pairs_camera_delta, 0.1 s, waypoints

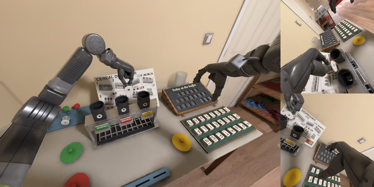R 255 -20 406, -1 69 72, -24 -70 67, 89, tips 15 -6 125, 24 98 126, 6 99 126, -10 40 66, -22 39 59. L -63 -46 516, 3 79 61, -90 29 -33, 0, tips 14 -40 124, 16 -53 125, 7 -45 63, -10 -43 56, -22 -42 51. Base. Head 8 32. Camera 571, -1 -80 -59

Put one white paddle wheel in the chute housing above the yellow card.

R: position x=+0 y=+0 z=+0 rotation rx=-0.3 ry=-0.3 rz=-0.1 thumb thumb_x=+0 thumb_y=+0 thumb_z=+0 index index_x=+0 index_y=+1 index_z=+0 middle middle_x=+0 middle_y=+1 middle_z=+0 ring ring_x=+0 ring_y=+0 ring_z=-1 little little_x=+1 little_y=+1 little_z=-1 | L: position x=+51 y=-1 z=+3 rotation rx=+1.1 ry=+1.3 rz=-1.8 thumb thumb_x=+1 thumb_y=-12 thumb_z=-4 index index_x=+2 index_y=+11 index_z=-4 middle middle_x=+0 middle_y=+0 middle_z=+0 ring ring_x=+0 ring_y=+1 ring_z=+0 little little_x=+0 little_y=+0 little_z=+0 | base forward=+0 left=+1 turn_left=+0.0
